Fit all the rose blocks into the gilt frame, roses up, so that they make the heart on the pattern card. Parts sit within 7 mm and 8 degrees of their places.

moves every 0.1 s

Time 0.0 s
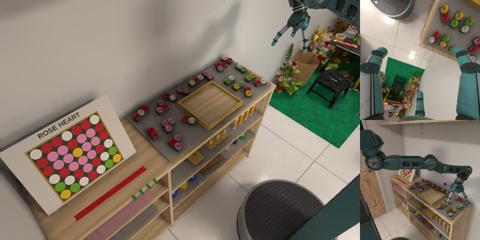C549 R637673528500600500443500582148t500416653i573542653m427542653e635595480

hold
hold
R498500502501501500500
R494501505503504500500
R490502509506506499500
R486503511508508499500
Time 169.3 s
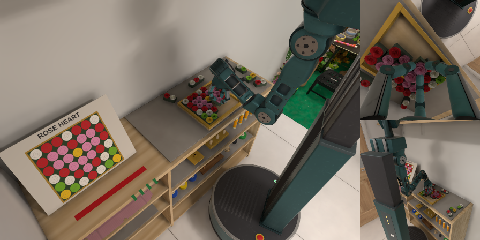C549 R549718475500600500449500414025t500480652i518511652m481511652e589685422

R502505499500495500500
R501509499
R500511499500499500500
R499511502
R499510503
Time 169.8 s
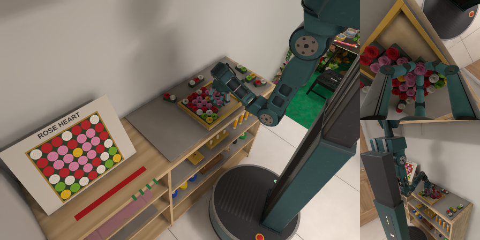C549 R549723474500600500454500411025t500480652i518511652m481511652e591685420

R499510503
R499510501
R499510500
R499509499
R500506499
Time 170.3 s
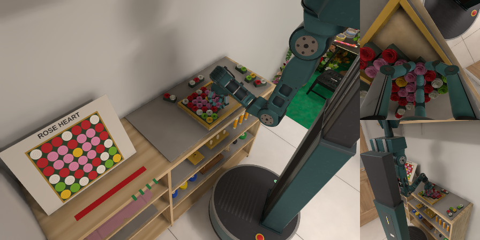C549 R549728475500600500454500411025t500480652i518511652m481511652e592685420

R501504499
hold
R500501499
hold
hold
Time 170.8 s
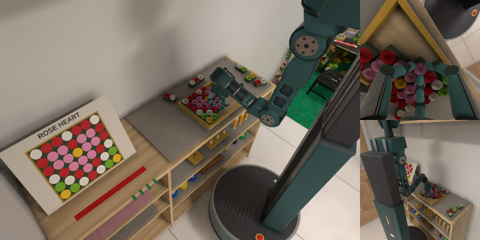C549 R549729475500600500454500411025t500480652i518511652m482511652e592685420

R500499500t500512495i486492493m514491493
Rt500504498i495497498m505497498
R499499500t500499500i501500500m499500500
Rt500499500
Rt500499500i501501500m498501500
R500499500t500498500i502501500m498501500
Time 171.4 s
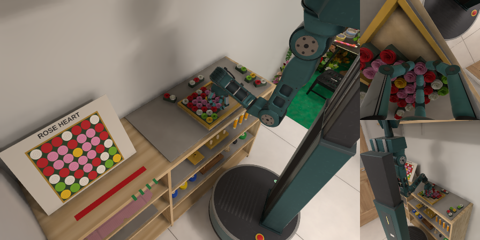C549 R549728475500600500454500411029t500477653i520512652m480511652e592685420

R500493500m498501500
R501487500m498501500
R505484503500501500500t500498500
R511484508500503500500
R521486516500507500500
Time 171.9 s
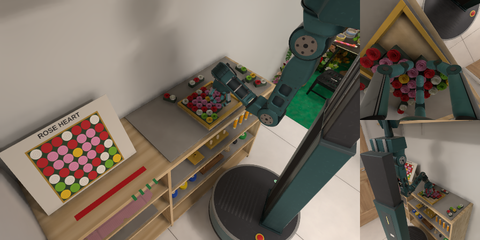C549 R551722476500600500453500412034t500474653i522513652m478513652e591685420

R530490523500510499500i501500500m499500501
R539494530500513499500
R544497534500515500500
R547498535500515500500
R548499536500514499500
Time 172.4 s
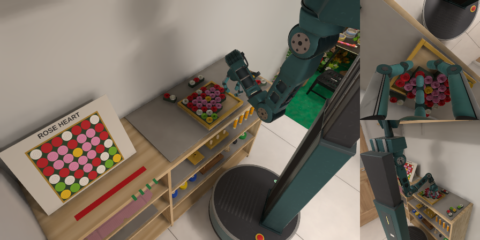C549 R571719491499600500434499425035t500474653i522513652m477513653e591685425

R548499536501512499500
R548501536501511499500
R548502536501510499500
R548502536500509499500
R548503536500508499500
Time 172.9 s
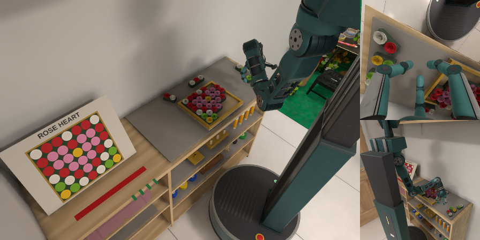C549 R596719510499600499420499440035t500474653i522513652m477513653e593682438

R547504535501507499500
R542504531501506499500
R535503526501504499500
R523502519
R514501511501501500500
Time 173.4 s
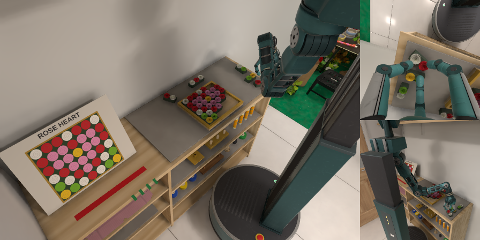C549 R616721525500600500415500447036t500474653i523513652m477513653e598678452

R506501505
hold
R499500500500500499500
hold
R500500500
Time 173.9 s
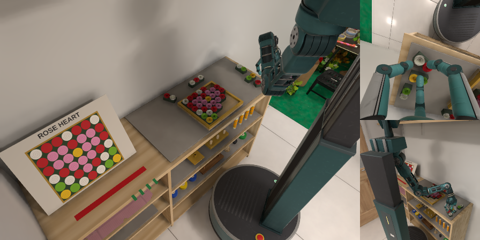C549 R618721527500600500415500448036t500474653i523513652m477513653e599677453

hold
hold
hold
R500509500500499500500
R501518500500498500500
R501522500500498500500
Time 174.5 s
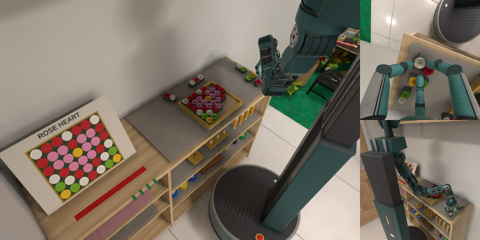C549 R618726527500600500416500446036t500474653i523513652m477513653e599677452

R501520500
R500515500
R500509500
hold
R500501500
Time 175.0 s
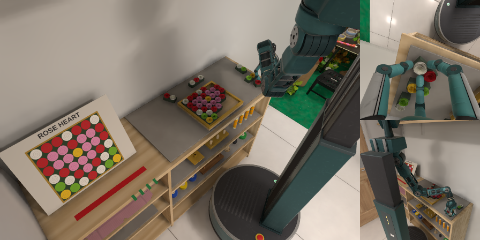C549 R618731527500600500416500446035t500474653i523513652m478513653e599678451

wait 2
Rt500505500i496498500m504497500
hold
Rt500505500i496498500
Ri501500500m505497500
Ri498499499m502499499
Rt500507497i490494496m509495496
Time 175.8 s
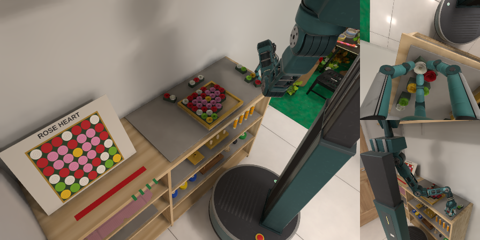C549 R618731527500600500416500446029t500478653i521512653m481511653e599678451

Rt500513494i482490491m516491491
Rt500515493i481489490m517490490
R500501499t500511495i485492493m514492493
R500502500
R500499500
R500495500t500512494i484490491m515491492
R500487500t500511495i486492493m514492493
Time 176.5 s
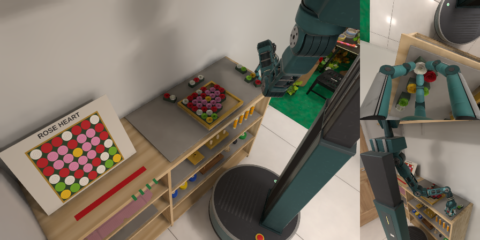C549 R618731527500600500416500446026t500480652i519511652m482510652e599678451

R500477500
R496472498500499500500
R491471494
R481476486500498500500i485491492m515492493
R469482478500496500500t500513494i483490491m517491491
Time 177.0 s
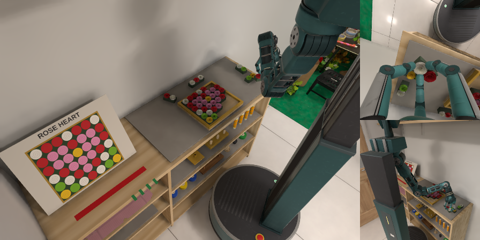C549 R614718524500600501417501444026t500480652i519511652m482510652e597678450

R458488470499494500500t500514494i481489490m519490490
R450492465499492501500t500515493i480488489m520489489
R446497462499490501500
R445500461499489500500
R446502461499488500500
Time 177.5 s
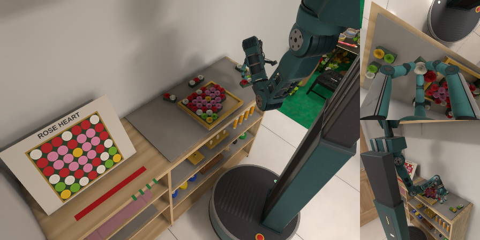C549 R589714506501600500426501432025t500480652i519511652m482510652e591683435

R446505462499487501500
R449507464499486501500
R454507467499486501500
R463507474500488501500
R475505483500492501500
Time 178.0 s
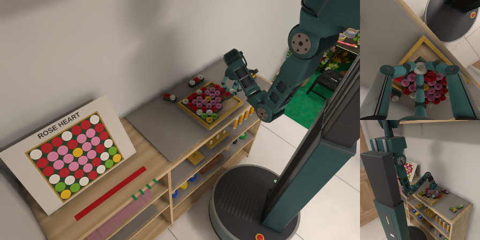C549 R565717488501600501444501417025t500480652i519511652m482510652e591685424

R487503491499496501500
R495501497t500510496i486492493m514493493
Rm514493493
Rm514493494
Rm514493493
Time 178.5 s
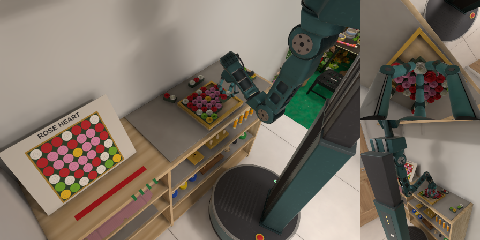C549 R561718486500600500447500415026t500480652i519511652m482510652e590685424

hold
hold
R501503501
R503506502500499500500
R503510501
R501512500
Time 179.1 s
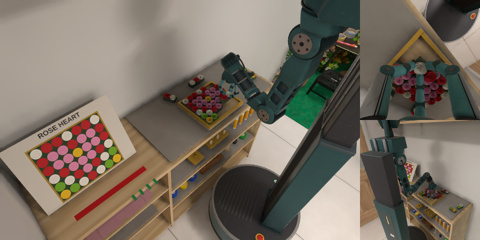C549 R562720486500600500448500415026t500480652i519511652m482510652e591685423

R499512499
R498510498
R498510499
R499510500
R500510500
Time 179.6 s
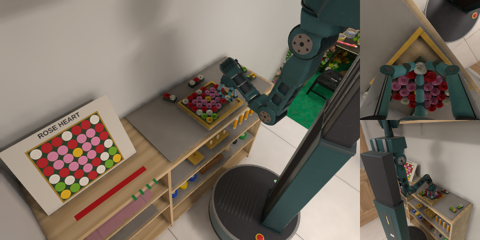C549 R561726486500600499448500415026t500480652i519511652m482510652e592685422

R499508500
R499506501
R499504502
R500501502501500500500
hold
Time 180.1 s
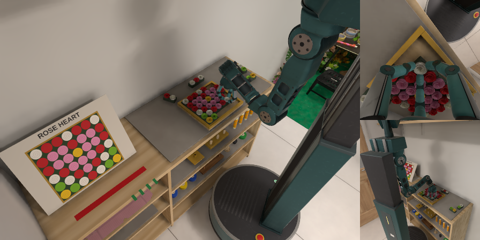C549 R561729486500600500448500415026t500480652i519511652m482510652e592685421

R500500500t500511495i484491492m515493493
Rm515493493
Rt500509497i488493495m511494495
Rt500503499i496498499m504498499
R500499500t500499500i501500500m499500500
Rt500499500i501501500m499501500
Rt500498500i501501500m498501500
Rt500498500i502501500
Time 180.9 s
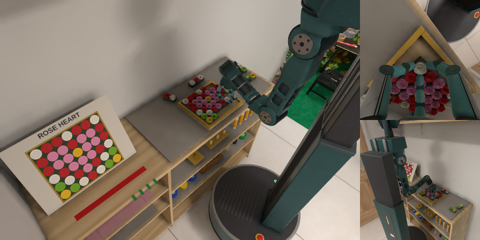C549 R561728486500600500448500415030t500478653i521512653m480511652e592685421

R500499500t500498499i502501499m498501499
R500493500
R499487501t500499500i500500499
R496483505t500498500i500500501m499501500
R493483511i500500501m499501501
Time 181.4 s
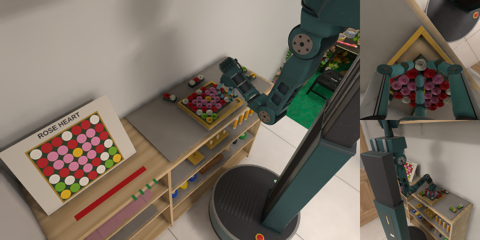C549 R560724487500600501448500415034t500475652i523513652m478512651e591685423

R487486521
R480490531499499500500
R473494540t500500501
R470496546
R468498549
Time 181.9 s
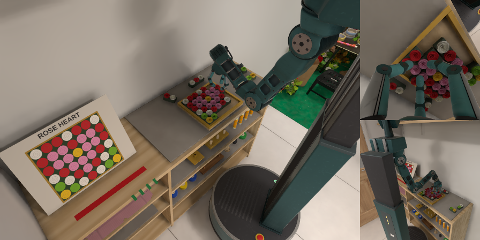C549 R549719504500600499449499414036t500474653i523513653m477513652e579680439

R468500550501500500500
R468503549
R469504548
R473504541
R479504533
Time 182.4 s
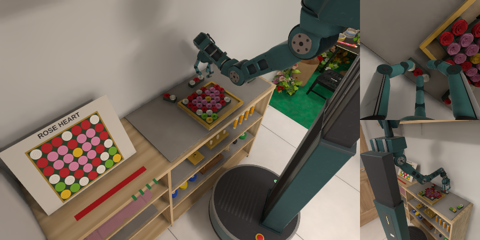C549 R533720529501600499449500414036t500474653i523513653m477513652e563664461

R487503521
R493501511
R497501504
hold
hold
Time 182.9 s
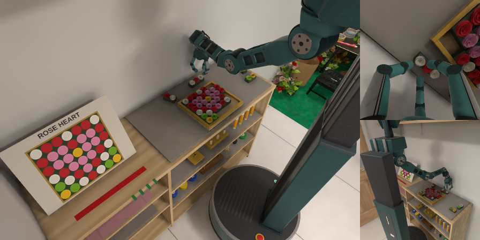C549 R529721535500600500449500414036t500474653i523513653m477513652e559657467

hold
hold
R499509499
R499518499
R499522499
R500520500
